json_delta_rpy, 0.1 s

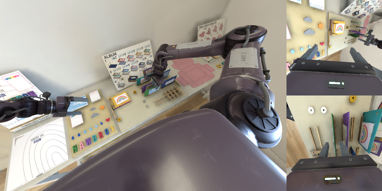R 455 -347 117, 7 0 -100, 100 -1 7, 36. L 498 146 197, -1 -70 -71, 0 -71 70, 110. Base. Head -31 58. Camera 115 -36 702, 45 -27 -85, -51 -86 0

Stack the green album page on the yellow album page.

{"right": {"position": {"x": 0.6, "y": -0.1, "z": -6.2}, "rotation": {"roll": 0.0, "pitch": 0.2, "yaw": 0.0}, "grip": 0.00}, "left": {"position": {"x": 0.3, "y": 0.0, "z": -0.2}}}
